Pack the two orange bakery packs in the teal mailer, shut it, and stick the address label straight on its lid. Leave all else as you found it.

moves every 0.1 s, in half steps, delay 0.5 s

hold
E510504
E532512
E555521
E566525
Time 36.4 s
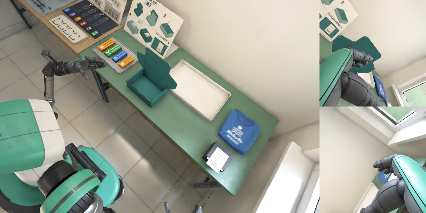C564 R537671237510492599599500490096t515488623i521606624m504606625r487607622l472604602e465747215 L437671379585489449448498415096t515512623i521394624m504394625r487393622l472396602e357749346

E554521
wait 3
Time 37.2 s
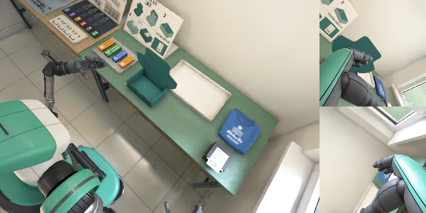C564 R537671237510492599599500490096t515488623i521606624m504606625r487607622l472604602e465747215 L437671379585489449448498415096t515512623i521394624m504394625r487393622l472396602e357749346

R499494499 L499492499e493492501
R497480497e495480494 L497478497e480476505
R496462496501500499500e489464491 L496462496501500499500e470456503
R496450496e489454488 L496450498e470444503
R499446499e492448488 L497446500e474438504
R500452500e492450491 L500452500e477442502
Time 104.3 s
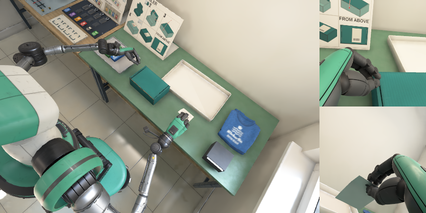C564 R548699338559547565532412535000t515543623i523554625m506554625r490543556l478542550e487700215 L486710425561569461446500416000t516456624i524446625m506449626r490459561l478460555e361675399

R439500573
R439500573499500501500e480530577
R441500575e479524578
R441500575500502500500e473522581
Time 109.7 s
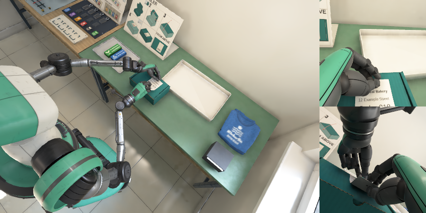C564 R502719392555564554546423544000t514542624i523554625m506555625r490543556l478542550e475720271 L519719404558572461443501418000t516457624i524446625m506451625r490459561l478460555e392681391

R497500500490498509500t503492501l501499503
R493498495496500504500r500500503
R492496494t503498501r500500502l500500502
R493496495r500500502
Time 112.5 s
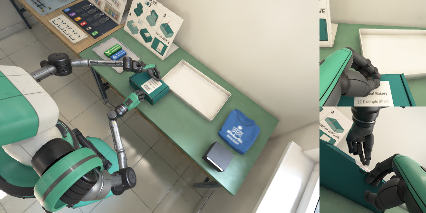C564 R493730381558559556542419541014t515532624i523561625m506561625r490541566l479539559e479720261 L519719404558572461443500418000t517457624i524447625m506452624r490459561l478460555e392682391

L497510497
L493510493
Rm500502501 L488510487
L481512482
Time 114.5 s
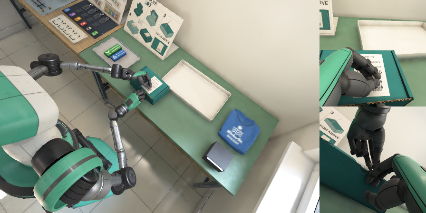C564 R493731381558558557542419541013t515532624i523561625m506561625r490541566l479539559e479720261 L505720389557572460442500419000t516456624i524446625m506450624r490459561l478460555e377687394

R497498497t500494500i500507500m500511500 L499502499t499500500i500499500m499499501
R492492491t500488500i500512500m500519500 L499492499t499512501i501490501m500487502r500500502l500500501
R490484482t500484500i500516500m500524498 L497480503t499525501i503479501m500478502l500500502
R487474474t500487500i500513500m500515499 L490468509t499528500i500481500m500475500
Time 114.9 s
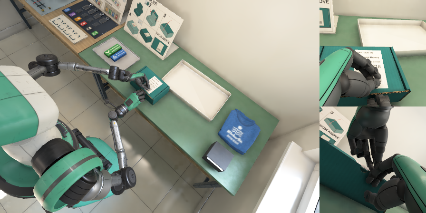C564 R493731381558558557542419541014t515532624i523561625m507561626r490541566l479539559e479720261 L502720387557572460442500419000t516456624i524446625m506449625r490459561l478460555e375688394

R492462467501500499500m500505499 L470464524t500519499i499484499m500483499r499500502l500500502
R499454463m500497500 L453466540t500510499
R506452462m500495500e524486467 L441470553r500500502e440466517
R515452463499496499500m500496501e532480463 L435474559t500501500r500500502l500501501e435464515
R526456463499490499500e538474452 L433474560499500499500e433466509
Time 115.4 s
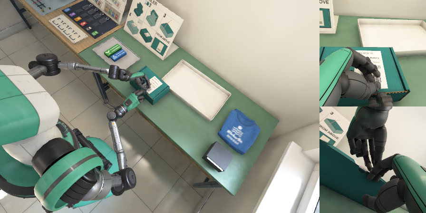C564 R492730379558559557542419541038t515522624i523572625m507578625r490541566l479539559e479720259 L502718387556572459442500419014t515467625i525437626m506438627r490459562l478460556e375687394

R535462461499486501500e546464443 L432476556499498499500r500501501
R540462458497484503500e553452439 L429476553497494497500l501500501
R542462460497482503500e553440436 L426478553496490496500
R542464463497482503500 L424482553496488496500l501500501
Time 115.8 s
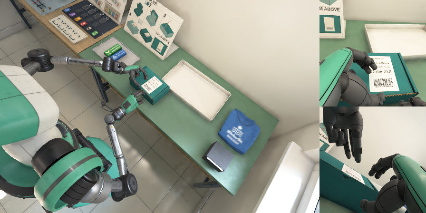C564 R492719370558558557542419540051t515514624i523579625m507581625r490541566l479539559e483717251 L491710397556572460442500419050t515486624i524421625m506421626r490459564l478460558e362679398

R540466464497482503500 L427482550497488494500
R531474472497486503500 L441486539496490496500
R521482481499492501500 L460490528497492497500
R510492491499496501500 L481496515
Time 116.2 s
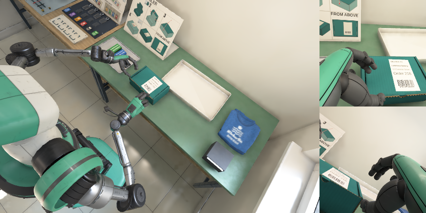C564 R498712363552560561538420546051t515514624i523580625m507579625r490541566l479539559e491711241 L478706407558571460444500417050t515486624i524421625m506421626r490460566l478461559e351675398

L493500504
R503498500
hold
R500500500
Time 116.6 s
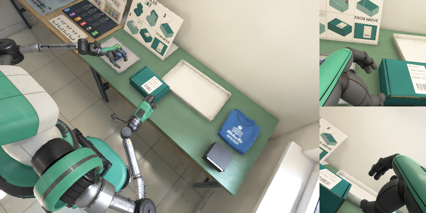C564 R506705356543562565534422552051t515514624i523580625m507579625r490541566l479539559e501696229 L463702418564568464451499413050t515486624i524421625m506421626r490460566l479461560e337669395

hold
hold
hold
hold
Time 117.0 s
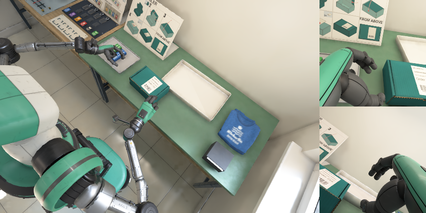C564 R508704354541563566533422554051t515514624i523580625m507579625r490541566l479539559e502693227 L460701420565568465453499412050t515486624i524421625m506421626r490460566l479461560e334668394

hold
hold
hold
hold
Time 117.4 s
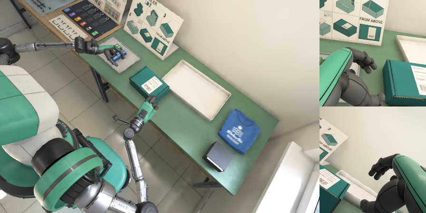C564 R508704354541563566533422554051t515514624i523580625m507579625r490541566l479539559e502693227 L460701419565568465453499412050t515486624i524421625m506421626r490460566l479461560e334668394

hold
hold
hold
hold
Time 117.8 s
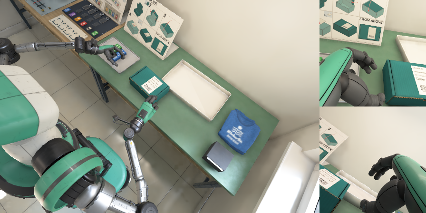C564 R508704354541563566533422554051t515514624i523580625m507579625r490541566l479539559e502694227 L460701419565568465453499412050t515486624i524421625m506421626r490460566l479461560e334668394

done
